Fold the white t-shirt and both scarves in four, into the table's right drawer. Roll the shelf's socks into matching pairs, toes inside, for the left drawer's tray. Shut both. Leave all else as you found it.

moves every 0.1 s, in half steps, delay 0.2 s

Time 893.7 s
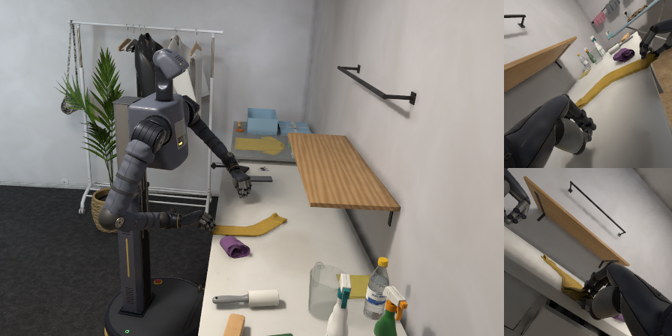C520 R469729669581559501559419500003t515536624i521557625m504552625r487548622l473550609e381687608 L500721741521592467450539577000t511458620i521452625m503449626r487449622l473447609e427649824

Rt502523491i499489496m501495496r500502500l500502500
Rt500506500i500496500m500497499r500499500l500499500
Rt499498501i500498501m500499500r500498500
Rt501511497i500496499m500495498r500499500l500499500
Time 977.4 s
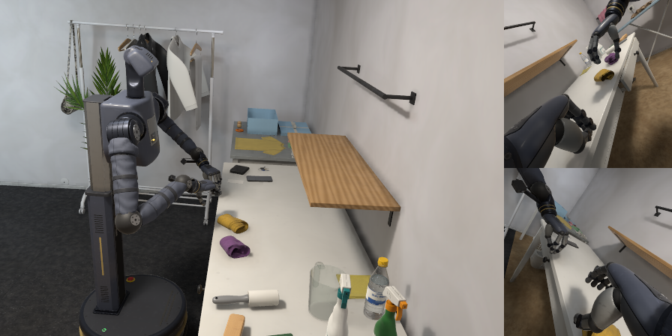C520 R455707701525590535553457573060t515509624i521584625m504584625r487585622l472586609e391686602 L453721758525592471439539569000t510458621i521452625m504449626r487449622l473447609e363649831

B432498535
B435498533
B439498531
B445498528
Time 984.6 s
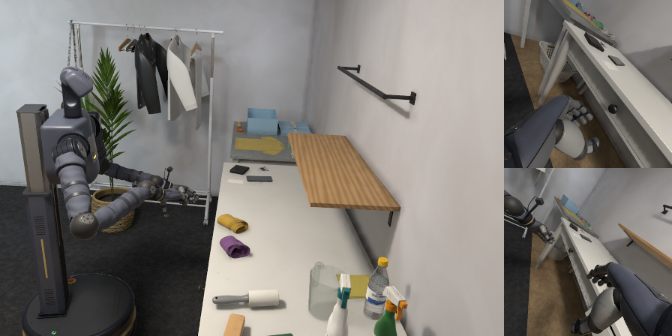C520 R426712676519594527556467576083t515498624i521596625m504595625r488596622l472596606e366679579 L437747780581536454463473411035t515478624i521429626m504428626r487428622l473426609e310715791

R515494485498502502500l500501500 L532506505477478506500
R517492486498502502500t500499500i500502500r500501500 L532506505475476506500t500502500i500498500m500498500r500498500l500498500
R517492486498504502500 L532506505477476506500l500498500
R515494485t501498500m500502500r500502500l500502499 L532504505478478504500t500503500i500498500m500498500r500498500l500498500
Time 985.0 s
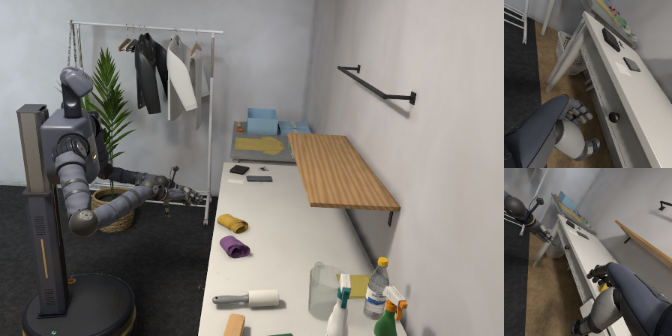C520 R431710672519595525559468574085t514497624i521597625m504597625r488597622l472597606e366676578 L444747781587532463479456413039t515480624i521426626m504426626r487426622l473424609e318718783

R515492485498502500500 L532504505478478504500e551508451
R515492485498502502500i500501500 L532504505475476506500i500498500m500498500r500497500l500498500e553504453
R515492487498504502500 L534504505475476506500t500502500
R515494487 L532504503478480504500
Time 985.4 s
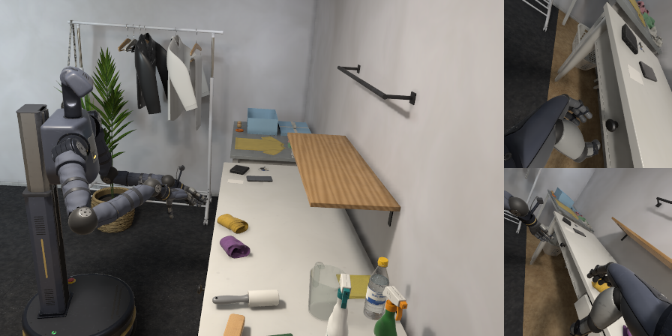C520 R435707667520595524561469573089t515495624i521598625m503599625r488599622l472598606e366673576 L451747782592529473495441419043t515482624i521424626m504424626r487424622l473422610e327719776

R509498495 L518504502488488503500
R502502502498500502500 L506504503
hold
hold
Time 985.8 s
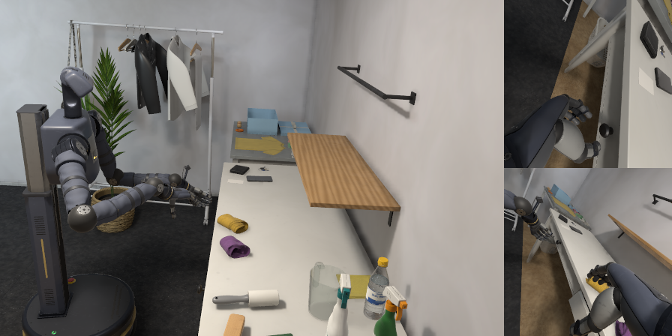C520 R438706663520595523562470572090t515495624i521599625m503599625r488599622l472598606e366671576 L456747782594529481507431428046t515484624i521423626m504423626r487422622l473420610e333719772

R495504508
hold
L508508501i500499500
L526512501
L540514500m500499500l500499500
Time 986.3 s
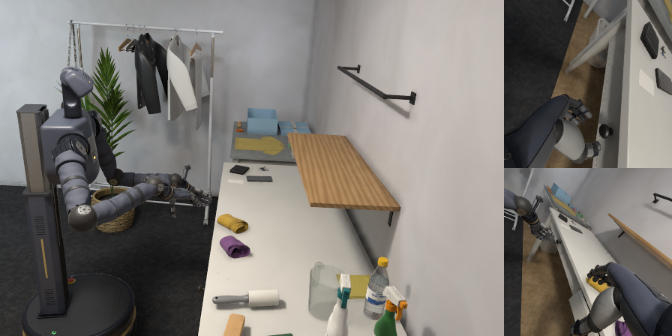C520 R438706664519596522563470572090t515495624i521599625m503599625r488599622l472598606e367671576 L457747782594529481507431428046t515484624i521423626m504423626r487422622l473420610e333719771

L542516500
L536516500
L532514499
L530512499
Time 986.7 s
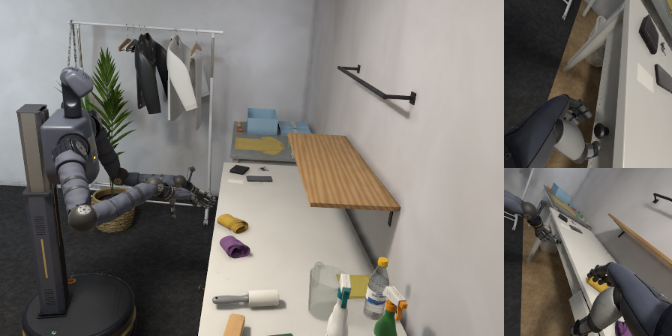C520 R438706664519596522563470572090t515495624i521599625m503599625r488599622l472598606e367671576 L464750782594529481507431428047t515484624i522423626m504422626r487422622l473420610e342716770

L528512501
L526512499
L524510496
L518508498t501496500i499502500m500502500r500504500l500504500
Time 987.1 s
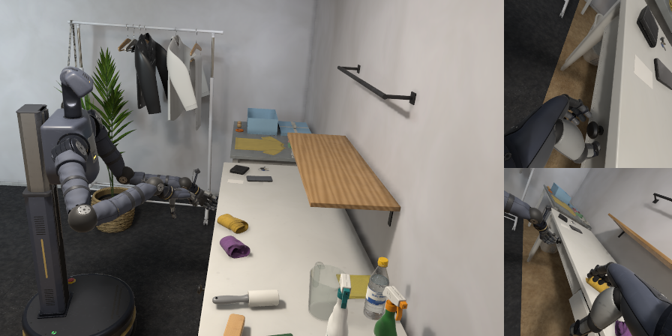C520 R438706664519596522563470572090t515495624i521599625m503599625r488599622l472598606e367671576 L471752781594529481507431428047t515484624i522423626m504422626r487422622l473420610e349713768

L510506501t501483498i499509499m500505499
L504506500t500495500i500503500m500502500
Lt501482496i500511498m500507498
L500504502t500506501i500498500m500501500
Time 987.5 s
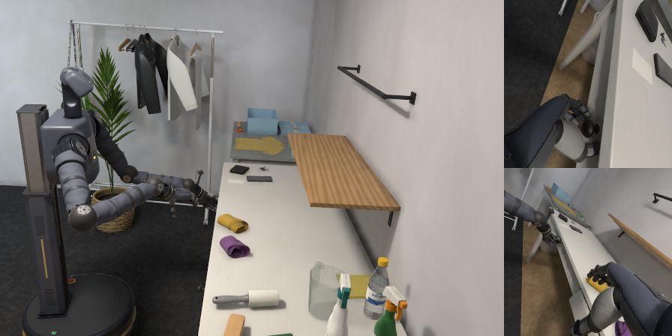C520 R438706664519596522563471572090t515495624i521599625m503599625r488599622l472598606e367671576 L474753781594529481507431428035t515476624i521427625m504425625r487425622l473423610e352711767

Lt500505501i500503500m500504500r500505500l500503500
Li500498501m500503501r500506500l500509500
Lt500502500i500499500m500504500r500506500l500503500
Li500498500m500505500r500505500l500504500
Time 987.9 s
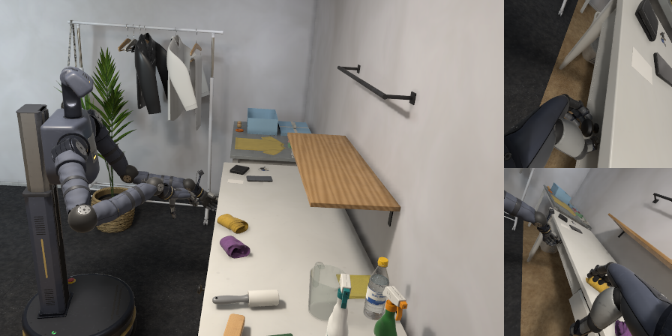C520 R438706664519596522563470572090t515495624i521599625m503599625r488599622l472598606e367671576 L474753780594529481507431428034t515478624i521430625m504428625r487428622l473425610e352711767

Lt500492498i500504499m500501499l500503500
Lt502476494i500513497m500504498r500503500l500504500
Lt504463486i499521494m501508496
Lm501509497
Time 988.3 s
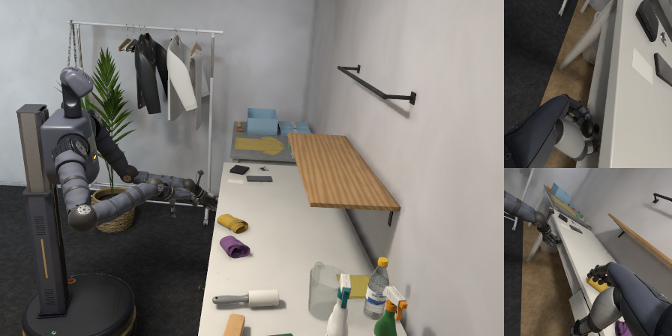C520 R438706664519596522563470572090t515495624i521599625m503599625r488599622l472598606e367671576 L474753781594529481507431428029t515475623i521431625m504432625r487434622l473431610e352711767

Lt503469487i499518494m501510496
Lt503469486i499519494m500511496
Lt503470486i499520493m500514495r500502500l500503500
Lt503472488i499519494m500514496r500503500l500504500
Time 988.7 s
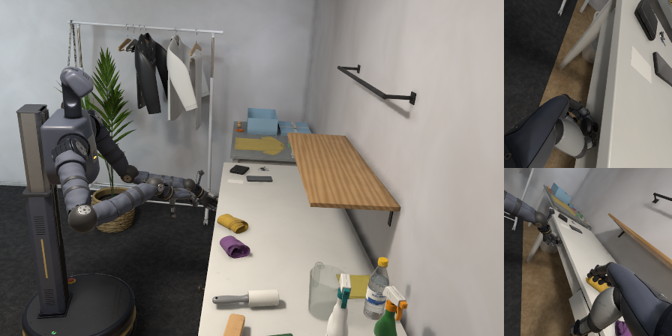C520 R438706663519596522563471572090t515495624i521599625m503599625r488599622l472598606e366671576 L475752780594529481506431428018t516467622i521435624m504433624r487435622l473433610e353711767

hold
Lt503470486i500520493
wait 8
L487504505e493506493
L482504504
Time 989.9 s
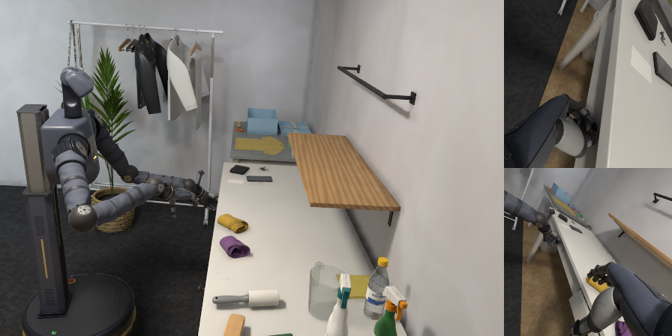C520 R438706664519596522563471572090t515495624i521599625m503599625r488599622l472598606e367671576 L475752780594529481507431428017t516467622i521436624m503435625r487438622l473437610e353711767

L476504504
L470504503
L464504502
L460504502
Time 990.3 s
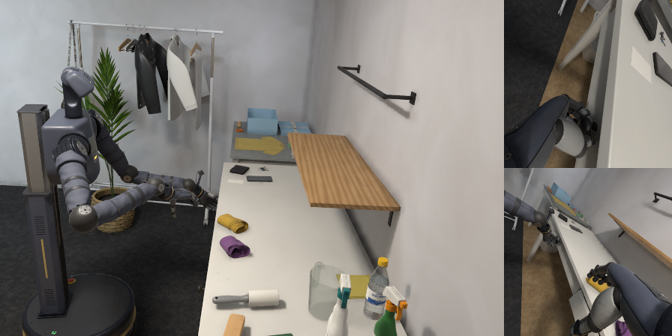C520 R438706664519596522563471572090t515495624i521599625m503599625r488599622l472598606e367671576 L474752780594529481506431428017t516467622i521436624m503435625r487438622l473437610e350712768

L459504504
L461504504i499519494m501512494
L461504504
L457504504
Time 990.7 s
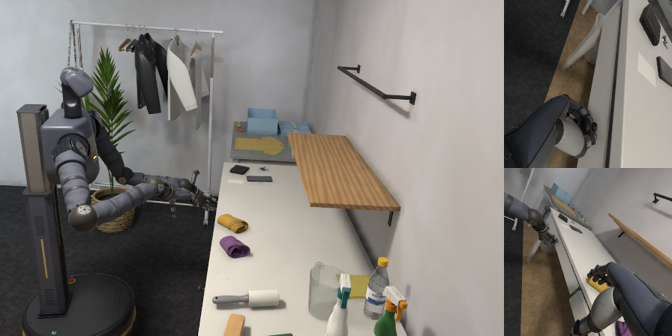C520 R438706664519596522563470572090t515495624i521599625m503599625r488599622l472598606e367671576 L467752780594529481507431428016t516467622i521436624m503435625r487438622l473437610e343716768

L453504504
L453506504e459514492
L451506503e456514494
L449506503e455514490
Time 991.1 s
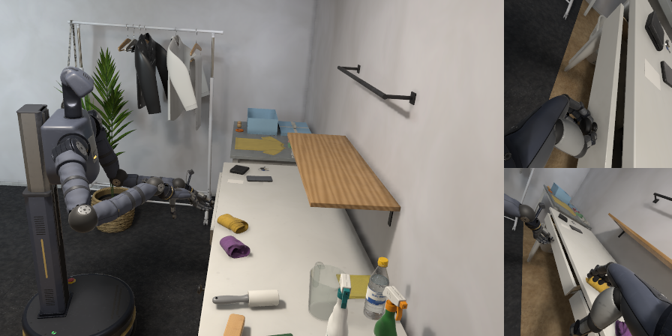C520 R438706664519596522563471572090t515495624i521599625m503599625r488599622l472598606e367671576 L459752780594529481507431428016t516467622i521436624m503435625r487438622l473437610e334719769

L445506505e453514487
L443506505e451512487
L441506504e449510487
L441506504e447510487
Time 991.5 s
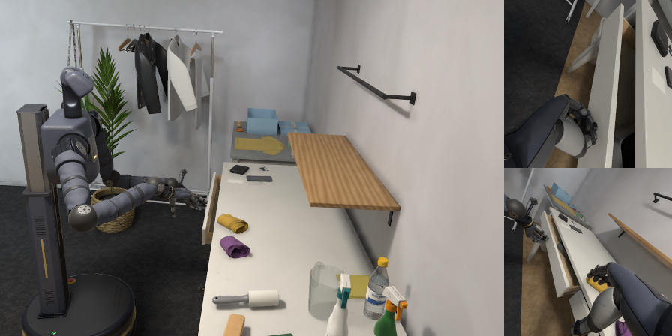C520 R438706664519596522563471572090t515495624i521599625m503599625r488599622l472598606e367671576 L449752780594529481507431428017t516467622i521437624m503435625r487438622l473437610e324721770

L439506504e447508487
L437506504e445506487
L437506504e445504487
L437506506t502469486m501513493e445502485
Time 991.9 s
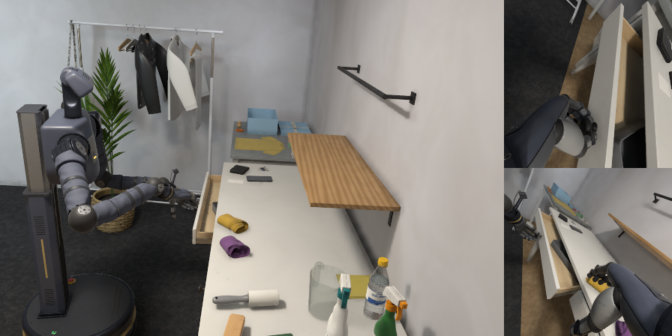C520 R438706664519596522563471572090t515495624i521599625m503599625r488599622l472598606e367671576 L438752780594529481507431428017t516467622i521436624m503435625r487438622l473437610e312722771

L437506506e445500485
L437506506e445498485
L439506506e445496485
L439506506e447494483
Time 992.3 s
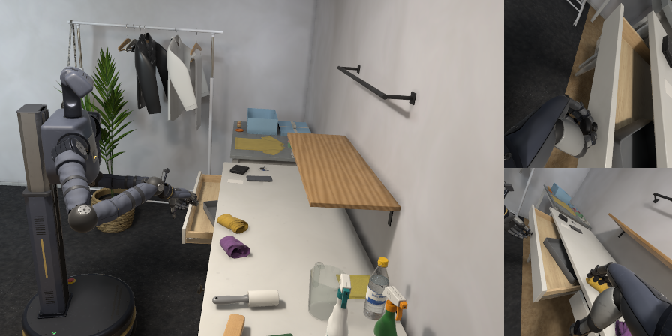C520 R438706664519596522563470572090t515495624i521599625m503599625r488599622l472598606e367671576 L426752779594529481507431428017t516468622i521437624m503436625r487438622l473437610e300721771

L441506506e448492481
L441506506e450492481
L445506507
L447506507
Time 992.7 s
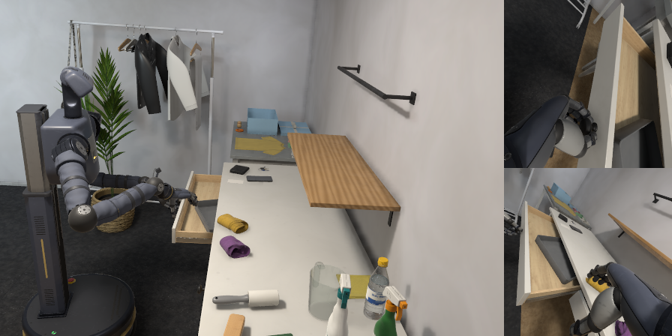C520 R438706663519596522563470572090t515495624i521599625m503599625r488599622l472598606e366671576 L414752779594529481507431428017t516468622i521437624m503436625r487438622l473437610e289719771

L449506507e457492466
L451506505
L455506506e464492460
L457506506e465490462
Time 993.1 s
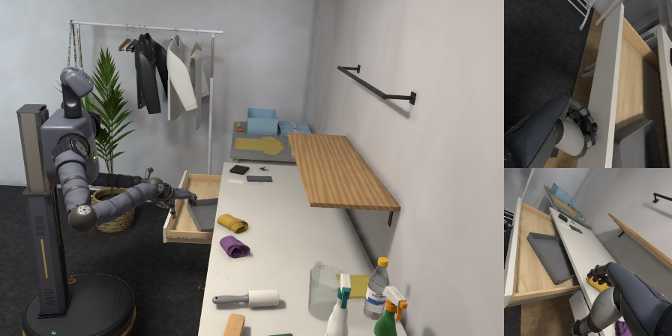C520 R438706664519596522563470572090t515495624i521599625m503599625r488599622l472598606e367671576 L404752779594529481507431428017t515468623i521437624m503436625r487438622l473437610e280717769

L461506506
L463506506
L465506507
L467506507
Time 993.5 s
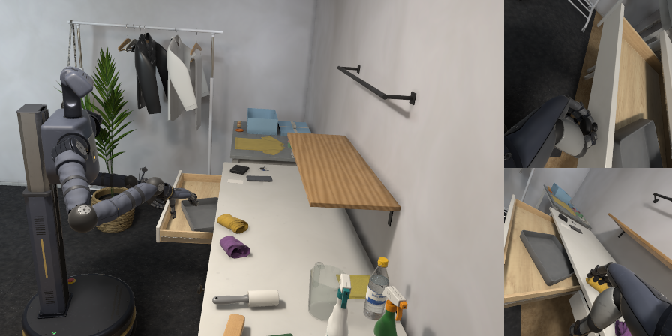C520 R438706664519596522563470572090t515495624i521599625m503599625r488599622l472598606e367671576 L397752779594529481507431428017t516468623i521437624m503436625r487438622l473437610e273714767

L469506507
L471508507
L479508508
hold
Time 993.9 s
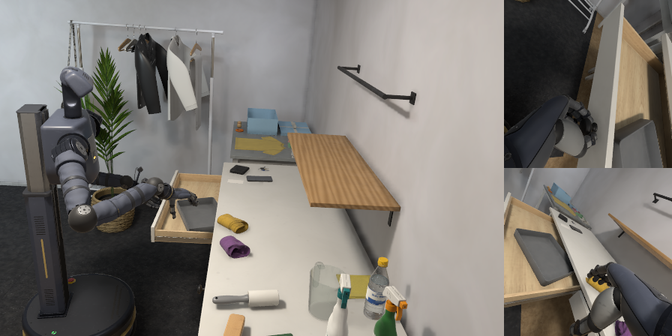C520 R438706663519596522563470572090t515495624i521599625m503599625r488599622l472598606e367671576 L391752779594529481507431428017t515468623i521437624m503436625r487438622l473437610e268711766

hold
hold
R530504519498500502500t500499500i500501500m501501500r500502500l500502499
R564504528494500503500t500498500i500502500m501502500r500503500l500503499
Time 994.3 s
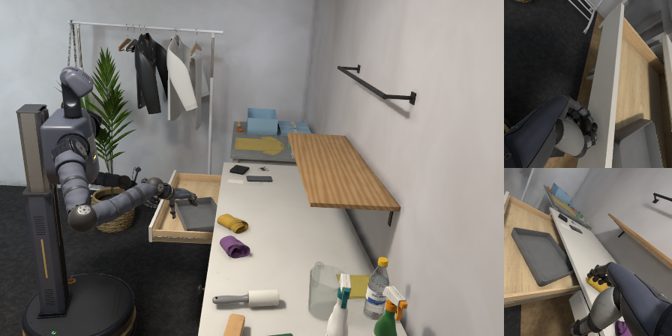C520 R438706663519596522563470572090t515495624i521599625m503599625r488599622l472598606e367671576 L390752779594529481507431428017t515468623i521437624m503436625r487438622l473437610e268711766

R575504533493498505500
R571506531493500505500t500498500i500502500m500503500r500502500l500502499
R568506529493500505500
R564508528493500505500t500498500i499502500m500502500r500502500l500502499
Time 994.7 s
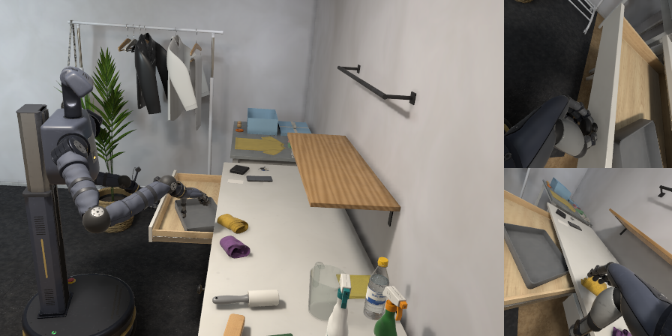C520 R453706668516597519564475573094t515492624i522602625m504601625r488602622l472601604e378677586 L390752779594529481507431428017t515468623i521437624m503436625r487438622l473437610e267711766

R562508528494500503500
R558510526494500503500t500498499m500502500r500502499
R554510525493500505500t500499500
R550512523493500505500t500499499i500501499m500502500r500502500l500501499
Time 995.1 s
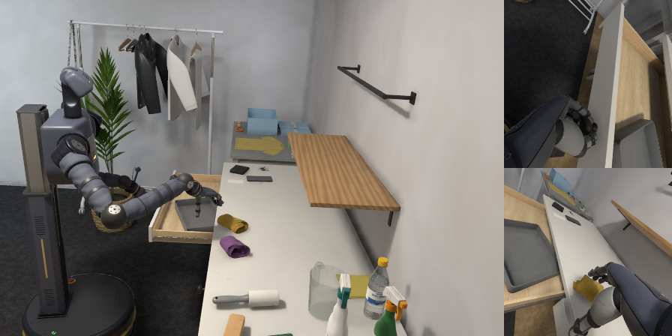C520 R466708673512598514564481574096t515490624i521604625m504603625r488604622l472603603e389678598 L390752779594529481507431428017t515468623i521437624m503436625r487438622l473437610e268711766

R544512522494500503500t500499500
R540512522494500503500t500498500i500502499m500502500r500502500l500502499
R536512520494500503500
R534512519493500505500
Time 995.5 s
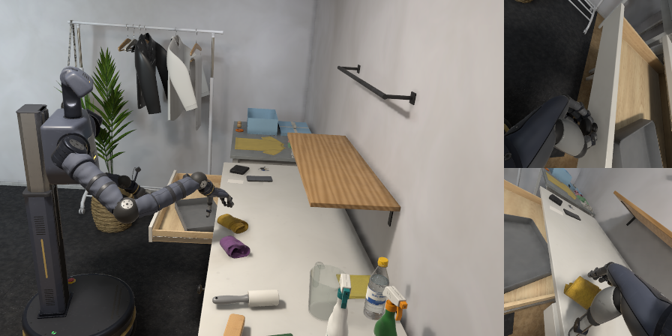C520 R476710676508599510565487575096t515489623i520601626m504605625r488606622l473601604e396677608 L390752779594529481507431428017t515468623i521437624m503436625r487438622l473437610e268711766

R530514517493500505500
R529516517494500503500
R527518517496502504500
R525520516496502504500
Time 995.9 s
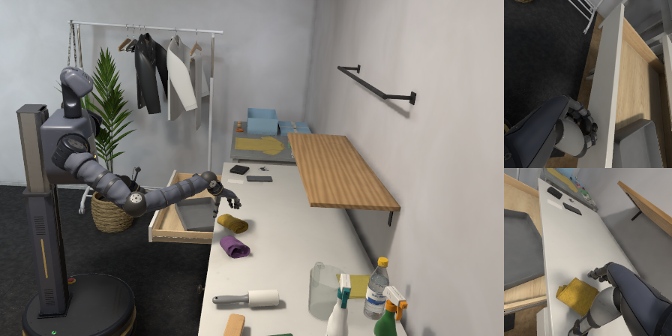C520 R483713679505600506565493576096t515488623i520601626m504606625r488607621l472604602e401675617 L390752779594529481507431428017t515468623i521437624m503436625r487438622l473437610e268711766

R521522514494500503500
R519522514494500503500
R515524512496500504500
R511524511496500502500
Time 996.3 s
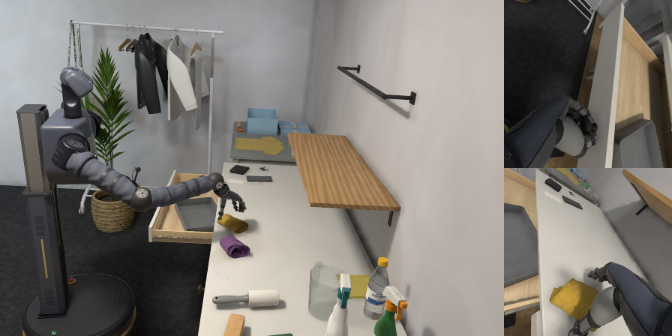C520 R488717681501600502566498575096t515488623i520601626m504606625r488607621l472605602e405673626 L390752779594529481507431428017t515468623i521437624m503436625r487438622l473437610e268711766

R505516507496500502500
Lt501468486i499517494m501513493
hold
R498502504
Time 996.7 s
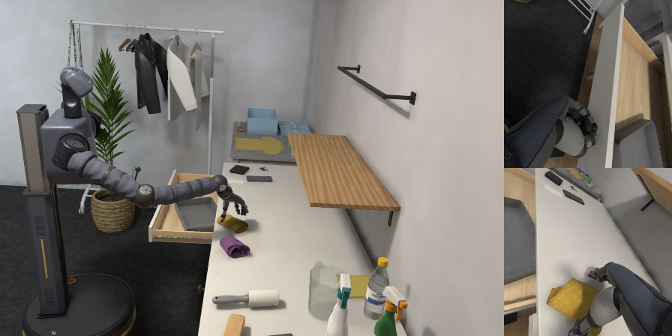C520 R490720682500600500566500575096t515488623i520601626m504606625r488607621l472605602e406673630 L390752779594529481507431428017t515468623i521437624m503436625r487438622l473437610e267711766

hold
hold
hold
R498500504
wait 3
R500516502
R500532502
R500538502
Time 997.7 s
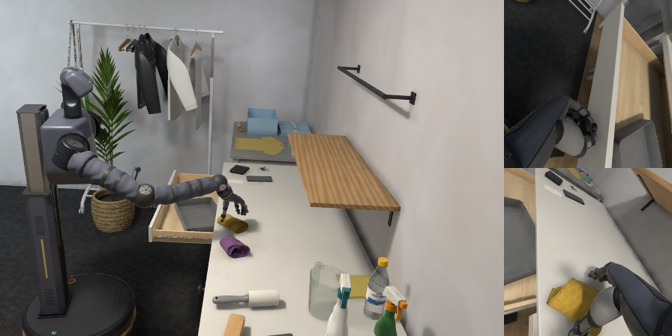C520 R490720682500600500566500575096t515488623i520601626m504606625r488607621l472605602e406673630 L390752779594529481507431428017t515468623i521438624m503436625r487438622l473437610e268711766

R500534502
R500528502
R498522504t500501500m500499500r500499500l500499500
R498514504
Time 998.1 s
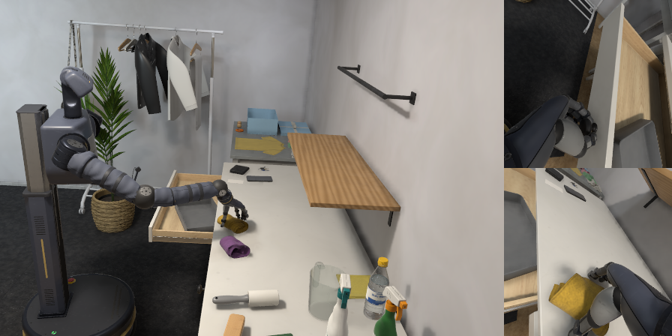C520 R490728681500600500566500575096t515488623i520601626m504606625r488607621l472605602e405675632 L390752779594529481507431428017t515468623i521438624m503436625r487438622l473437610e267711766

R498508504
Rl500499501
hold
R498502502t500503501i501502499r500497500
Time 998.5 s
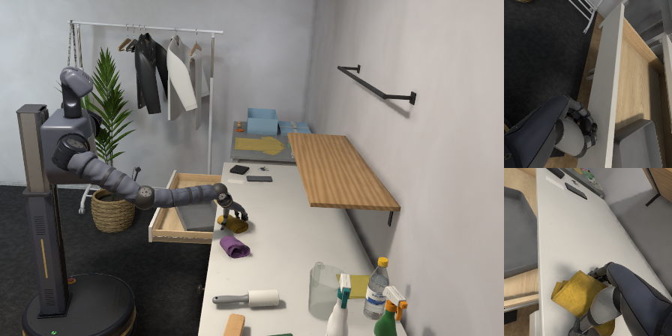C520 R491730682500600500566500575096t515488623i520602626m504605625r488606621l472603602e405676632 L390752779594529481507431428017t515468623i521438624m503436625r487438622l473437610e267711766

Rt500502501i501501500m500497500
R498500502t500505501i500499500m500495500r500496500l500498501
Rt500505501i500502499m500499500r500495500l500497502
R498498504t500509502i500498501m500499501l500497502
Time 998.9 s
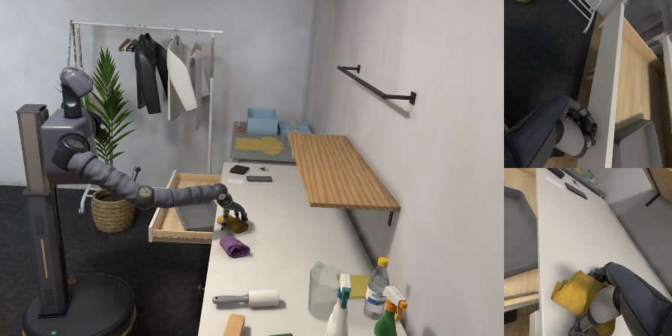C520 R491730681500600500566500575096t515491624i521601626m504604625r488603621l472602603e405676632 L390752779594529481507431428017t515468623i521438624m503436625r487438622l473437610e267711766

Rt500501500i500499500m500499500r500495500l500497502
R498498504t500505501i500496501m500496500r500496500l500497502
Rt500499499i500498500m500498500l500498501
Rt500502499i500497499m500495500l500499501
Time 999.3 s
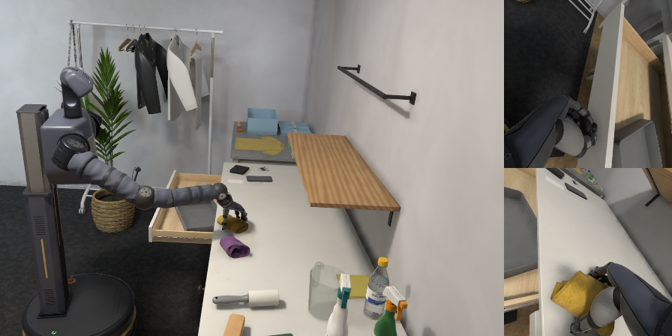C520 R490729681500600500566500575088t515497625i521599626m504601625r488598621l472598606e405676632 L390752779594529481507431428017t515468623i521438624m503436625r487438622l473437610e267711766

Rm500495500
Ri500498500
Rt500507501i500497501r500496500l500497501
R500500504t500514501i500493501m500497500r500495500l500497501
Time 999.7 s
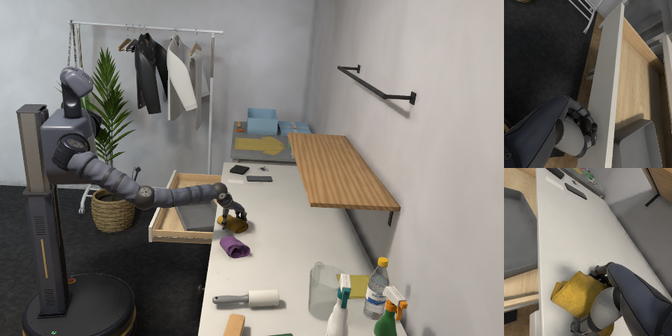C520 R490729681500600500566500575082t515499624i521596625m504596625r488596621l473595607e405676632 L390752779594529481507431428017t515468623i521438624m503436625r487438622l473437610e267711766

Rt500519500i500490501m500495500
R498500504r500497500
Rt500512499i500493500m500494500r500496500l499500500
Rt500510498i500492498m500492499r500492500l499496500
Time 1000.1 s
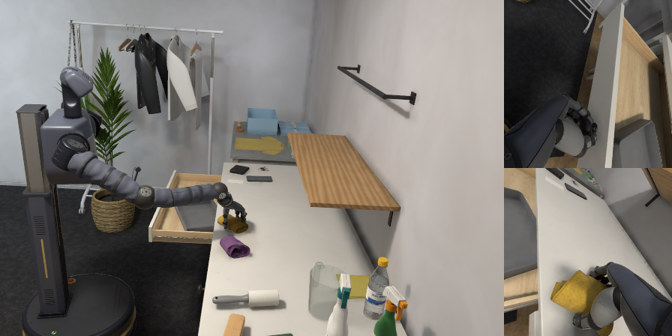C520 R491729681500600500566500575061t515514625i521588627m504592625r488591621l473589609e405676632 L390752779594529481507431428017t515468623i521438624m503436625r487438622l473437610e267711766

Ri500492498m500492499r500491500l499494500 Li499516495m502514492
R498500504t500504499i500494499m500492500r500489500l499492499
Ri500496500m500494500r500491500l499495499
Rt500497500i500499500m500497500r500496500l499499499
